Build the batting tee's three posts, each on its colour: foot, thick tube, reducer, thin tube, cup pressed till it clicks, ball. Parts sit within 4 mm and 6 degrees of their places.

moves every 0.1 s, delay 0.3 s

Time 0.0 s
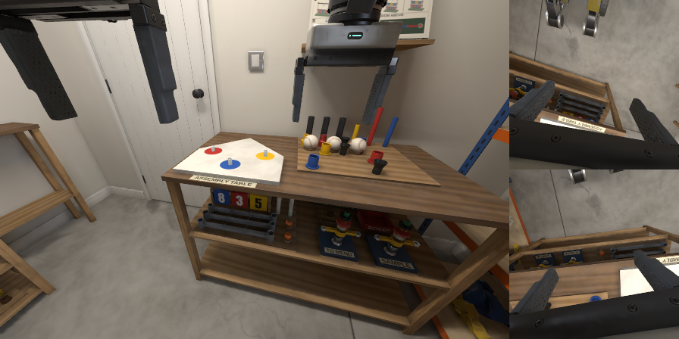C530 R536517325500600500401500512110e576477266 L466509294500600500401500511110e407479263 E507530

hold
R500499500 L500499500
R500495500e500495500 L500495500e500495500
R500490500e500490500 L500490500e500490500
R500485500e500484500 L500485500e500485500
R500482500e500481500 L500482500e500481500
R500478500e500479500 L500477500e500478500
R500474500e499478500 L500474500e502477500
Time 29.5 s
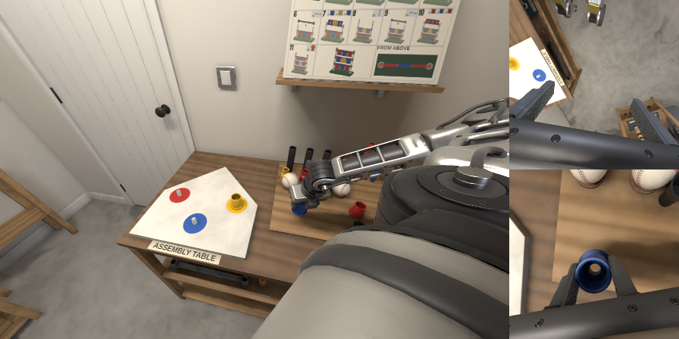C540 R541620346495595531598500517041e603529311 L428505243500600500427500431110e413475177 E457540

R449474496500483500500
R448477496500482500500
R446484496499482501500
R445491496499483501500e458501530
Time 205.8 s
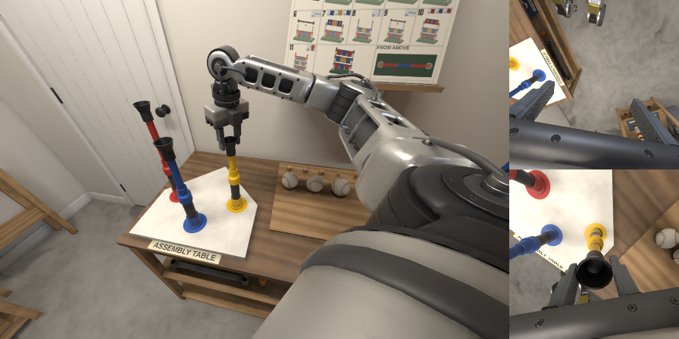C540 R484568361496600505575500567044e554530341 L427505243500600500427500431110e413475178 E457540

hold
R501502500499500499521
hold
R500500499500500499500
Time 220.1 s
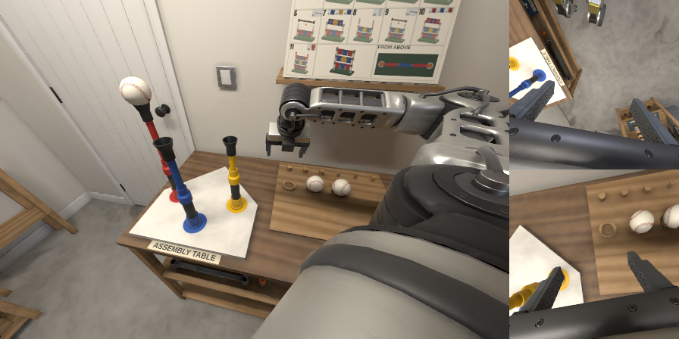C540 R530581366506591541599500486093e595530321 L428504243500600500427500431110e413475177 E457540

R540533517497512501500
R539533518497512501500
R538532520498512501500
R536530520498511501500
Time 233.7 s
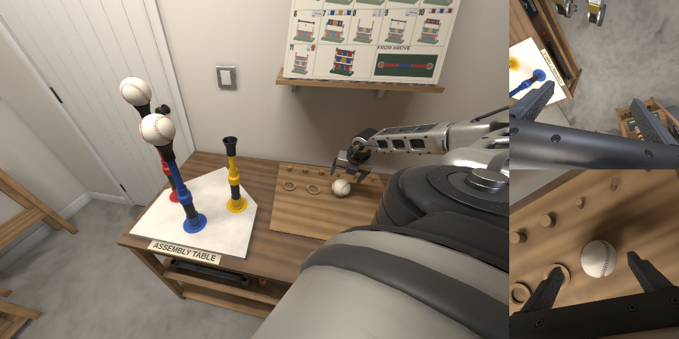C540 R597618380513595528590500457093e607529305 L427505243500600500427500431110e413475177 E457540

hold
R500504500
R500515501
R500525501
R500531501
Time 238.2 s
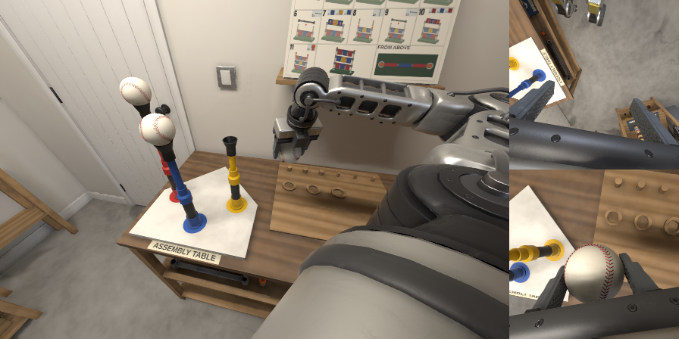C540 R523570357494595530597499522072e595529320 L427505243500600500427500431110e413475177 E457540

R451474505500489500500
R451475506500489500500e456490523
R456477506500489501500
R462480505501491500500
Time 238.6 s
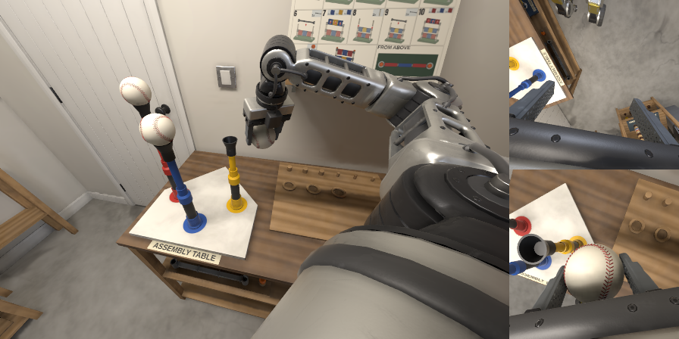C540 R505560359489595529593499537072e582528330 L427505243500600500427500431110e413475177 E457540

R471490504501493500500
R480500503500495501500
R490510502
R497514501
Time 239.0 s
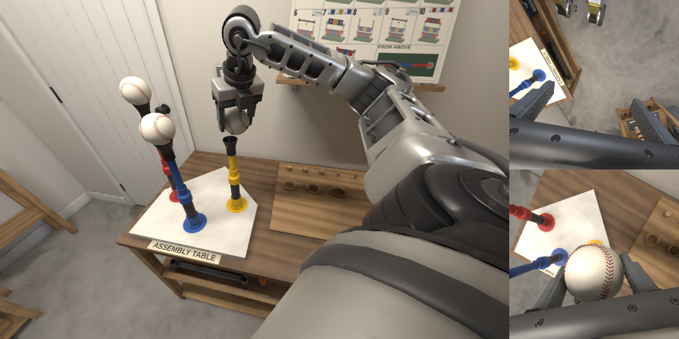C540 R487551361485595527587499550072e565524339 L427504243500600500427500431110e413475178 E457540

R499510500
R500504499
hold
hold
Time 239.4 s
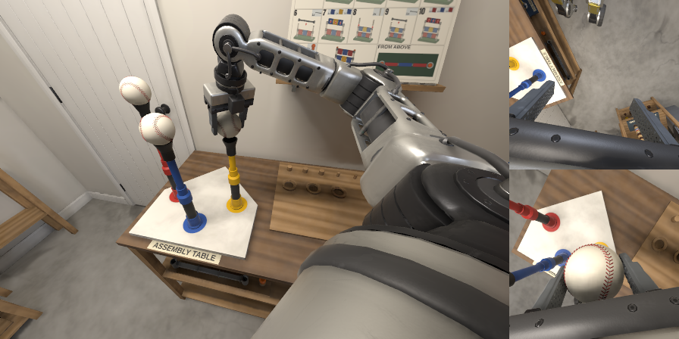C540 R483555362483595526585500553072e561525340 L428504243500600500427500431110e413475177 E457540

hold
R500501501
R500503502
R500504501
R500504500
R500503500
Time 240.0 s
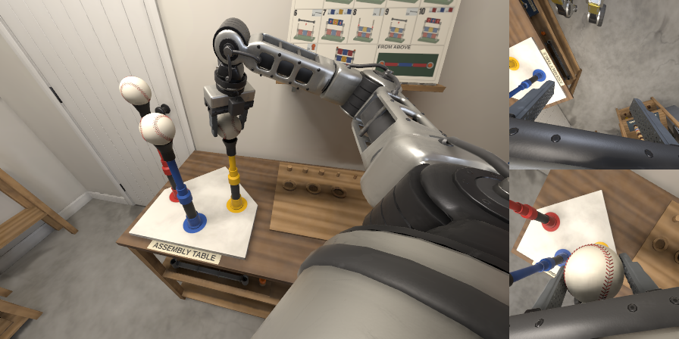C540 R483556362484595526585500553072e561526340 L427504243500600500427500431110e413475178 E457540

R501503500
R501504500
R500504500
hold
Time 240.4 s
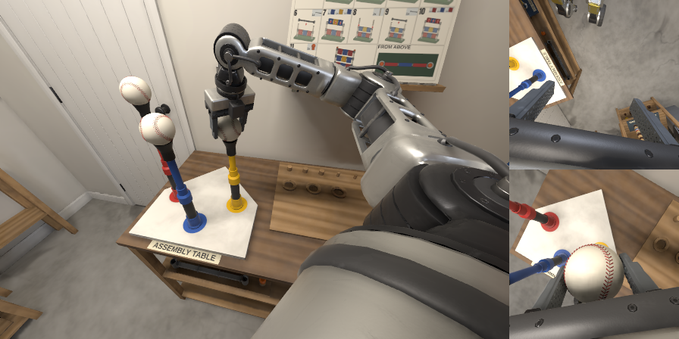C540 R483558362483595526585500553072e561526340 L427504243500600500427500431110e413475177 E457540

hold
R500502500500500500521
hold
hold
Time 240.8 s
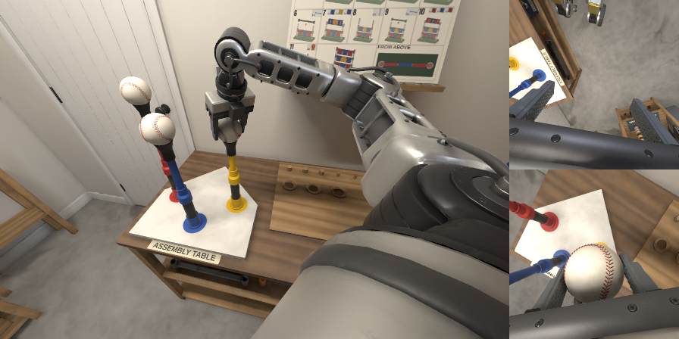C540 R483559362483595526585500553072e562526340 L427504243500600500427500431110e413475178 E457540

hold
R501492499
R502479498500500499500
R502468496
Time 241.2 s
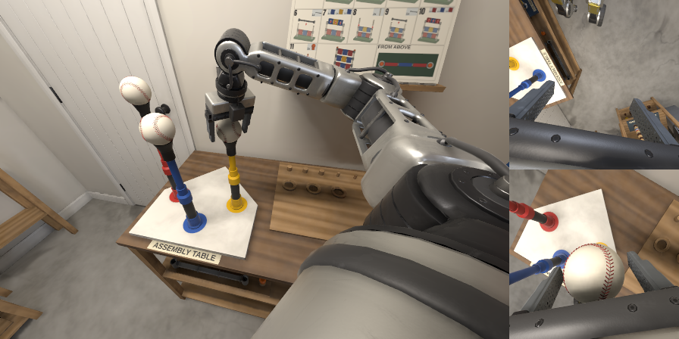C540 R483559362483595526585500553093e562527340 L427504243500600500427500431110e413475177 E457540

R502464495
R505469495500500500517
R510479496
R518486495
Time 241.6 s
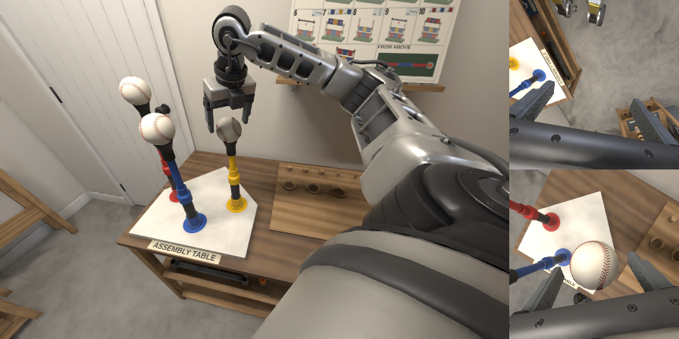C540 R484550361484595526585500553093e560524340 L427504243500600500427500431110e413475178 E457540

R527489492
R533492488
R538497484
R540503482
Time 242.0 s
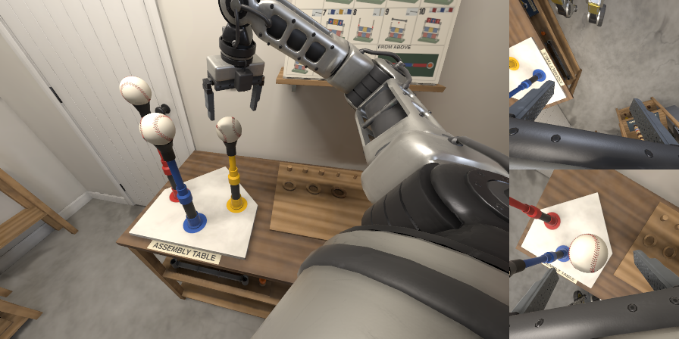C540 R492540358484595527585500553110e564521338 L427504243500600500427500431110e413475177 E457540

R540506482
R534507484
R524506488
R514505493
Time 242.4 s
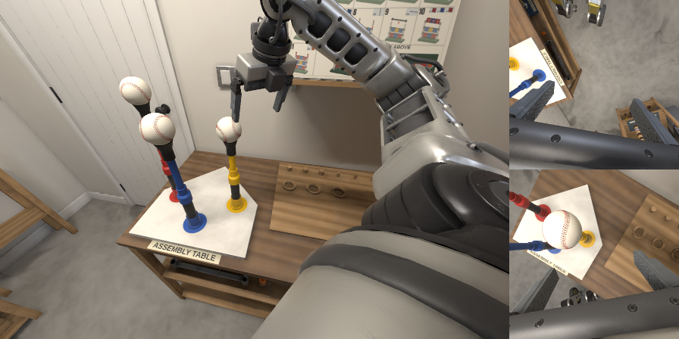C540 R506540352484595527585500553110e576523334 L427504243500600500427500431110e413475178 E457540

hold
R501500499
hold
hold
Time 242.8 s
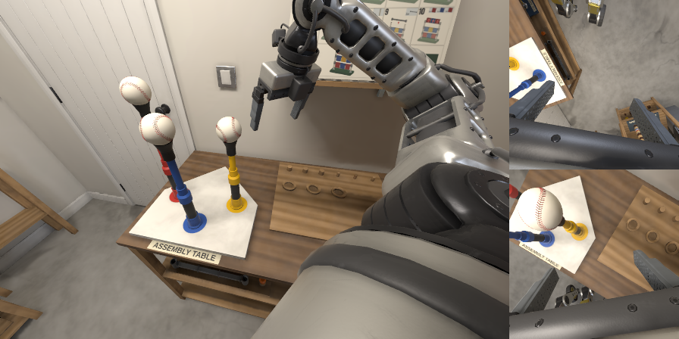C540 R515543347484595527585500553110e587526327 L427504243500600500427500431110e413475178 E457540

hold
hold
hold
hold
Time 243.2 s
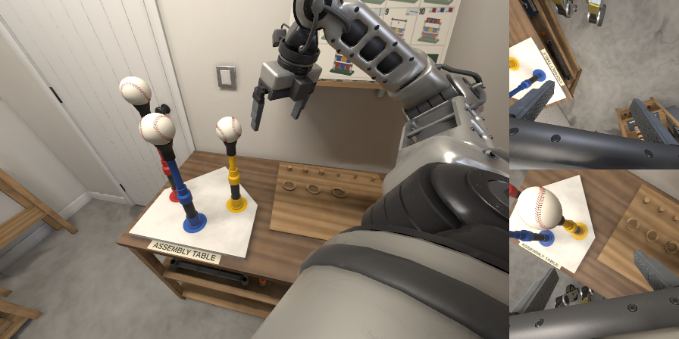C540 R515542347484595526585500553110e587526327 L427504243500600500427500431110e413475178 E457540

hold
hold
hold
hold
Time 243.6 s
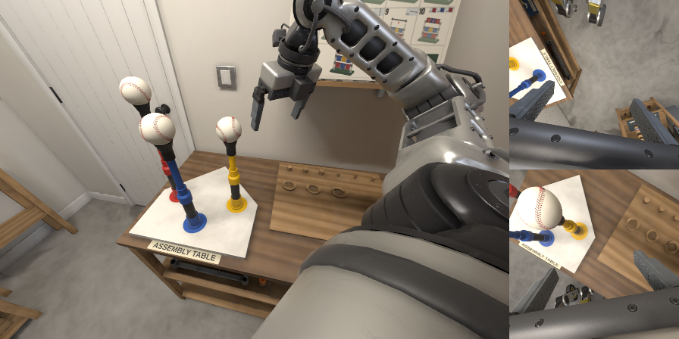C540 R515542347484595526585500553110e587526327 L427504243500600500427500431110e413475178 E457540

done
